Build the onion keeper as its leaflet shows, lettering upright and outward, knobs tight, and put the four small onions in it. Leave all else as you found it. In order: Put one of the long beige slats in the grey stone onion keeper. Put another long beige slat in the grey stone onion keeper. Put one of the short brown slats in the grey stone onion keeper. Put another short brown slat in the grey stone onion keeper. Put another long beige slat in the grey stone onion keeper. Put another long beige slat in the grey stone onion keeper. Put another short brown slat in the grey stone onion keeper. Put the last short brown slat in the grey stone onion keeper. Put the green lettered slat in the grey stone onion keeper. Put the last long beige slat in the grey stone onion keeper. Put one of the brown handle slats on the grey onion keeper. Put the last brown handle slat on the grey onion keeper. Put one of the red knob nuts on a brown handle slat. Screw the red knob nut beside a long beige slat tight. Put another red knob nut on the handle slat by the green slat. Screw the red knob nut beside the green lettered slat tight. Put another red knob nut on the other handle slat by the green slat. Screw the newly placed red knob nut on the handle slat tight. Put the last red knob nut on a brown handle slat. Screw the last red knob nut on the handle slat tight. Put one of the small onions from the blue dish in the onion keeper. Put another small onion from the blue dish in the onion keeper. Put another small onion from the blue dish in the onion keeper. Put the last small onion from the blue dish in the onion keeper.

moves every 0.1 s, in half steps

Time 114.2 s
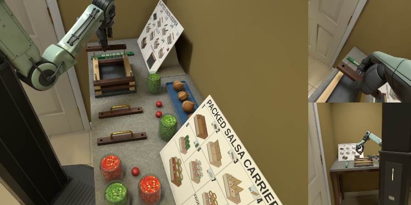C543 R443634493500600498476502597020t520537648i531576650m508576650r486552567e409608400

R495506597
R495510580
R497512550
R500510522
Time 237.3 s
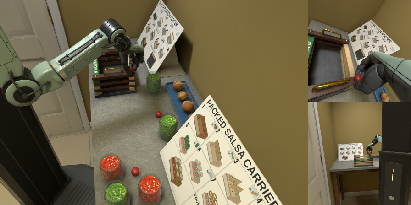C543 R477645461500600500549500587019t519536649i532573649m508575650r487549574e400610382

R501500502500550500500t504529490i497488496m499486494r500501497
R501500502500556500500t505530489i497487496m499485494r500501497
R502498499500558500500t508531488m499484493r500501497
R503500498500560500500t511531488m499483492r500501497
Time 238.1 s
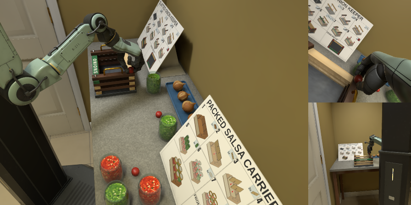C543 R477645461499600501598500518016t510539647i532572649m508574650r487551568e398610384

R502500499498574501500
R499498506498578501500t519530488i496485494m499487494
R499498510498566501500t511517496i498491497m499495498
R502498513498538501500t500500501i500498499m500504501
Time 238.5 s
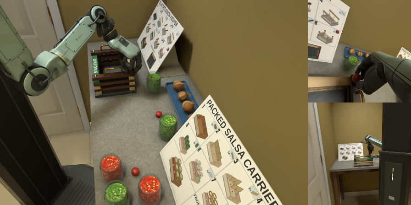C543 R477646459500600501594500465010t511541647i531575650m508566647r487551567e404609394

R502498511499514503500t500497501i501499500m501506502
R501498509i501500500
Rt502498500m500503501
Ri500501499m500502500
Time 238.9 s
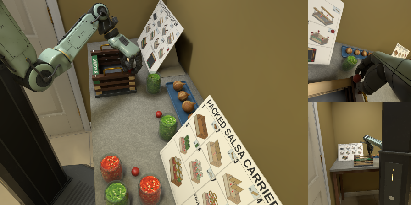C543 R477645460499600501591501459018t509537648i532576650m508573649r487551567e405609397

Rt502495500i500504500m500505500
Rt506491500i499508499m500509500r500498505
R501500502500500500500t508493500i499507500m500509500r500499506
R500500500t506497501i499503501m500505501r500500508
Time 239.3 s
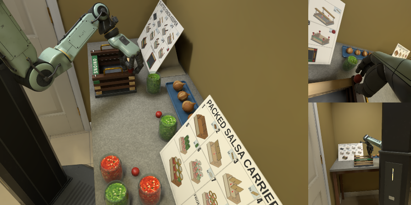C543 R477645461499600501591501459034t515530648i532583649m508582649r487550571e405609397

R499490498t504500501i499500501m500500501r500499507
R499476498
R500456500t501501500r500499503
R502438499500498500500
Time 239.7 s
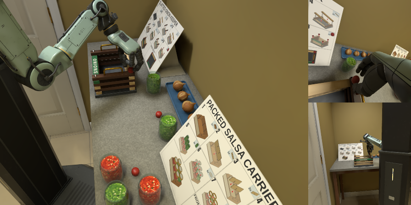C543 R477640461499600501591501459034t519530649i531583650m508582650r487549579e406608398

R508446487500490500500t501498500i500502500m500503500
R522472471498478501500
R534506454498464501500
R546536439500454500500t500499500
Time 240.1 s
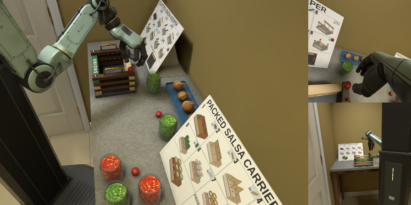C543 R481633455499600500597501475038t520528649i531585650m508585650r487549579e406609394

R548550432501448497500
R547550433501448497500
R546548439501452497500
R542546444501456497500
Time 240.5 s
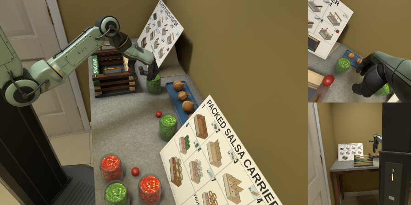C543 R491643442498600500600502509039t520527649i531585650m508585650r487549579e398611382

R540544445501458497500
R540542445501458497500
R540542447501460497500
R538542449502460499500
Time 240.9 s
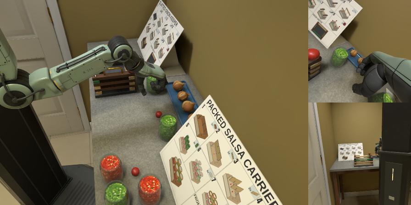C543 R501653429499600500589501545039t520527649i531585650m508585650r487549579e398611380

R538544449500460500500
R537544451499464498500
R526536466499474498500
R512526482499486498500
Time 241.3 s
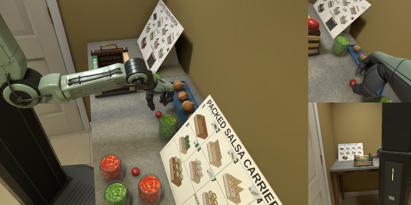C543 R508662419500600500575500567039t520527649i531585650m508585650r487549579e405610381

R503512493
R501502497
R500500500500500500500
hold
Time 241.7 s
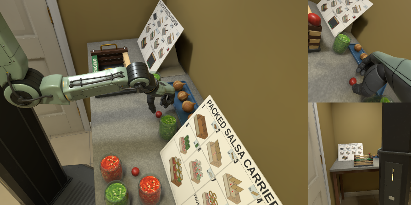C543 R509664418500600500573500568039t520527649i531585650m508585650r487549579e405610381

R500502500
R500514500
R499528498
R499536498
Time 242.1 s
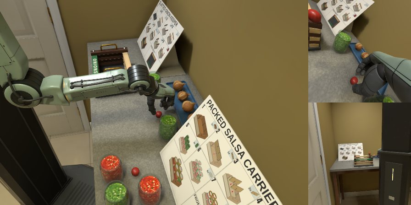C543 R509667418500600500573500568039t520527649i531585650m508585650r487549579e405610381

R500536500
R500530500
R500520500
R500510500
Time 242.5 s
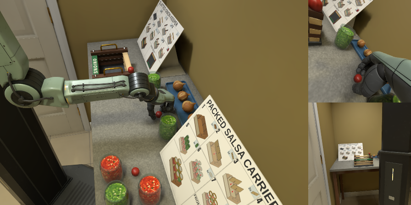C543 R509674418500600500573500568039t520527649i531585650m508585650r487549579e405610381

hold
hold
Rt500502500i500497500m500498500
Rt500505500i500493500m500494500
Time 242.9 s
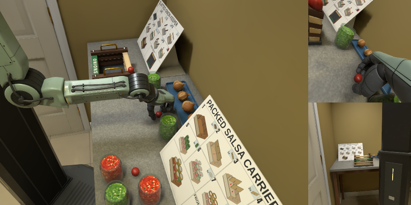C543 R509674418500600500573500568036t520528649i531583650m508584650r487549579e405610381

Rt500505500
Rt500505500i500493500m500494500
Rt500504500m500495500
Rt500504500
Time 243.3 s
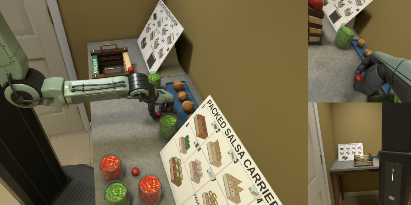C543 R509674418500600500573500568023t520534649i531576651m508576650r487549579e405610381

Rt500504499i500496499m500498499
Rt501512496i499492497m500495497r500500497
Rt501517494i498490496m499492496
Rt501515496m499493498r500500496
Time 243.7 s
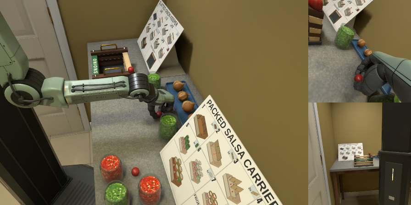C543 R509674418500600500573500568019t519536648i531574650m508575649r487549576e405610381

Rt502517495i498490497m499492497r500500497
Rt503521494i498489497m500491497r500500497
Rr500500497
R500496500t503520495i499489497r500501497
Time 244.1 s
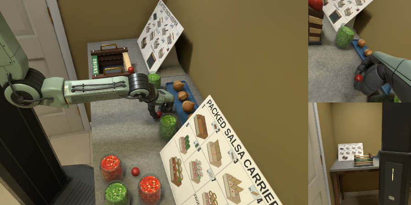C543 R509674418500600500573500568019t520537648i530574650m508575649r487549572e405610381

R498484501500498500500t502518495r500501497
R494470502t502516495i499490497m500492497r500501497
R479452502500492500500t501513497i498492498m500494498r500501497
R460440505501486502500t501510497i498493498m500495498
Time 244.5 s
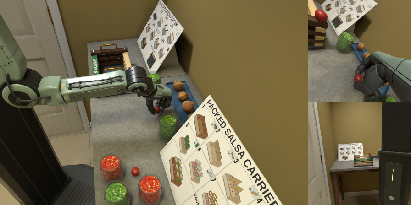C543 R506666418500600500570500572019t519536648i531574650m508575650r487551568e404610380

R439438509501480502500t501509497i499494498m500496498r500501498
R424442512500474500500t501507498i499495498m500497499
R416444515500468500500
R416446517499466503500t502512497i499494498m499496498r500500501
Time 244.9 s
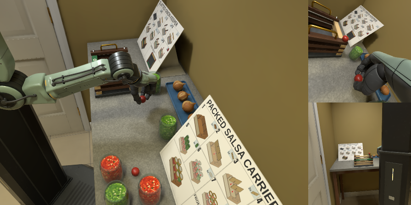C543 R489653421501600500554500584020t519535648i531574650m508575650r487551567e394611379

R416450522499466503500t502515496i499492498m499494498
R417452526501466502500t502516496m500493498
R414454530499464503500t502517495i498491497m500493497r500501500
R412456534499460503500t502515496m500493497
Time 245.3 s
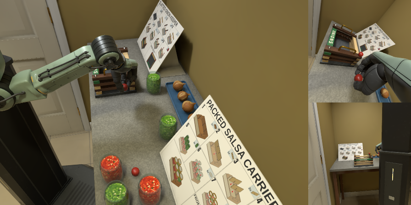C543 R470642427502600499529500596019t520536648i531573650m508575649r487552568e386610377

R416462539501458504500t502513496i498492497m500494497
R416468544501456504500t502513497m500495498
R419474551501454502500
R420480560501454502500t502515496m500494498
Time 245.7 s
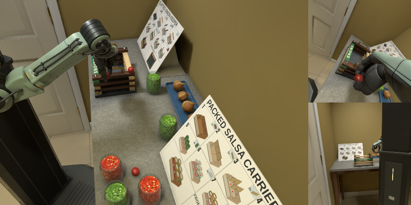C543 R452635438502600499496501600019t520536648i531573650m508575649r487552568e385610375

R425488564501452504500
R435498565501454504500
R453512553502464503500t502514496i499492498
R471522536502476503500
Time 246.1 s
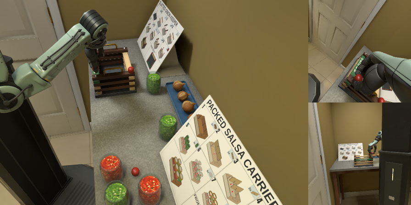C543 R439636450501600499466501594019t520536648i531574650m508575649r487552568e390610375

R485522517t502513497m499495498
R494518506503498501500i498493498
Rt501511497
R499504498t501510497m500496498
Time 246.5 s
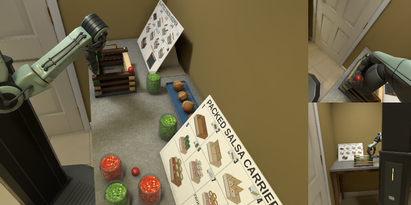C543 R438639451501600500464500593019t520536648i531574650m507575649r487552568e390610375

Ri499494498m500496499
hold
Rt502513496i499492497m500495498
R498504501500498500500t502514497
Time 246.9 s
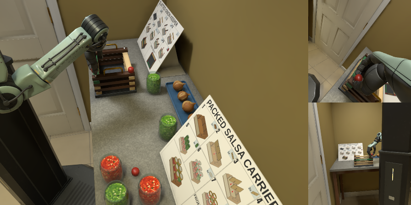C543 R438640451500600500464500593019t520536648i531574650m508575649r487552568e390610375

R495508503m500494498
R497508502t502516496i498491498m500494498
R498510501
R500510500t501513496i499492498
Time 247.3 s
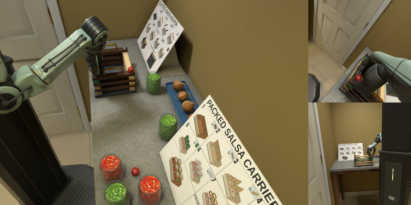C543 R437642452500600500463500593019t520536648i531574650m508575650r487552568e389610374

R500510500t501510497i499493497m500496498
R500512500t501508498i499494498m500497499
R500512500t501507498i499495498m500498499
Rt501511497i499494498m500497499
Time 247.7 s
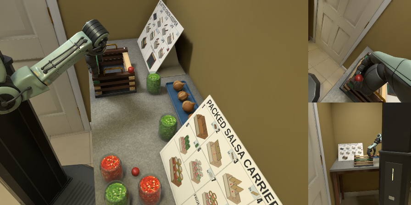C543 R437644452500600500463500593020t519535648i531573650m508575649r487552568e389610374

Rt502514496i499493498m500495498
Rt502517496i499493498m500494498
Rt502517495i499492498
Rt502513496i499494498m500495498
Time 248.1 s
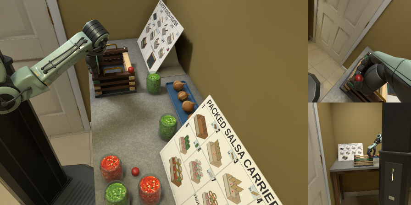C543 R438644452501600500463500593019t519536648i531572650m508575649r487552568e389610374

Rt501504499i499498499m500498499
Rt500499500i500501500m500501500
Ri500501500
Rt500499500i500501500m500501500
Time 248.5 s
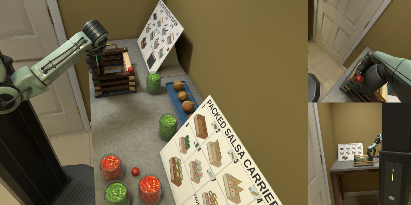C543 R437644452501600500463500593023t519533648i531574650m508576650r487552568e389610374

Ri500501500m500501500
Rt500498500i500503500m500503500
Rt500494500i500508500m500506500r500498503
Ri500508500m500506500r500497507
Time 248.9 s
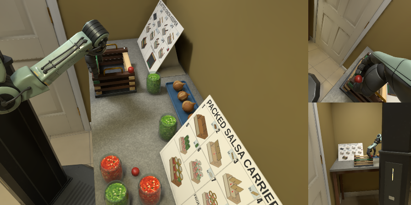C543 R437644452500600500463500593032t519529648i531580650m508580649r487551570e389610374

Rt500497500r500497508
R497500502t500501500r500499507
R481500510r500500505
R464498522r500500503
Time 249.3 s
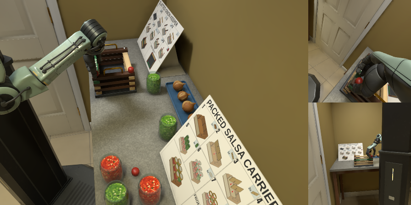C543 R435644453501600500463501593038t519526649i531583650m508583650r487549579e388610373

R466498532
R479498540501500502500t500506499
R500500543t499508499
R520500537t497508499
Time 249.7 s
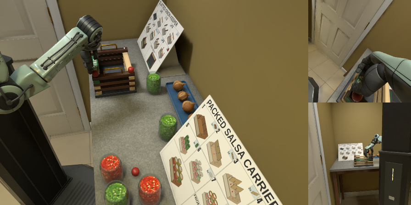C543 R431644461500600499463501593033t523531648i531583650m508583650r487549579e390610374

R537500519
R541500497t496500500
R531502475t497497501
R518502462t498493501
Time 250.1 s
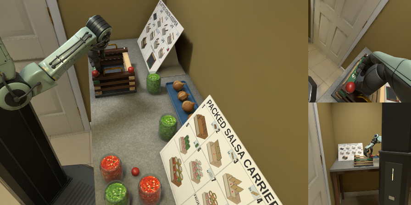C543 R439644460500600500463500593026t515538647i531583650m508583650r487549579e394611378

R498502458t501490502
R479502461t504488502
R465504475t509489503
R456504495t514495502
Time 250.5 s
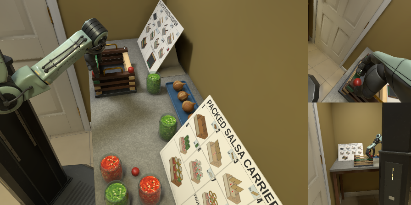C543 R435644454500600500463500593043t515521649i531583650m508583650r487549579e389610374

R461502521t512502500
R478500539t507506499
R502500539t502506499
R521500532t499505500
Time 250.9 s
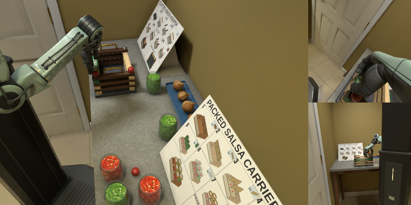C543 R431644462500600499463501593036t527528649i531583650m508583650r487549579e390610374

R533500514t495503500
R537500495t493500500
R532502476t492495500
R522504461t493490501
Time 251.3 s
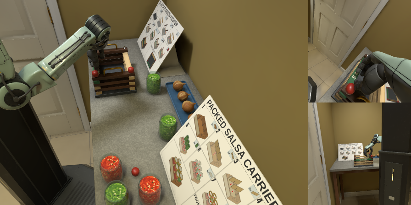C543 R438644461500600500463500593023t519541646i531583650m508583650r487549579e394611378

R503504455t496485503
R483504456t500482504
R464504471t506483503
R455504494t511491502
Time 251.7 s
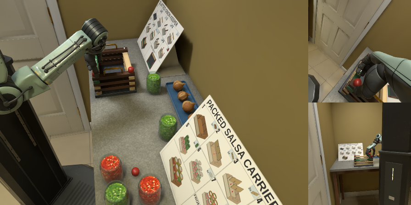C543 R434644454500600500463500593044t515520649i531583650m508583650r487549579e389610374

R463502520t509499501
R481502537t505503500
R505502540t503506500
R521500532t499508499
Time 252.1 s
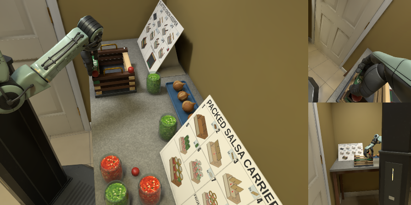C543 R431644461500600499463501593041t529523650i531583650m508583650r487549579e390610374

R534498516t494508499
R540500500t492505499
R536502478t489498500
R527504461t488492501
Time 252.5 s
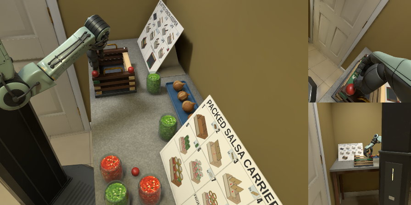C543 R438644461500600500464500593021t522543645i531583650m508583650r487549579e394611378

R506504455t490485503
R483506456t496480504
R466504470t503482503
R457504493t509488502
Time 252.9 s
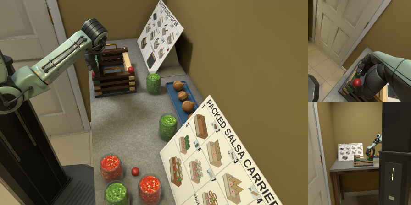C543 R435644454500600500463500593044t511520649i531583650m508583650r487549579e389610374

R463504520t511498501
R478502536t509504501
R502500539t505509500
R522500533t501511499
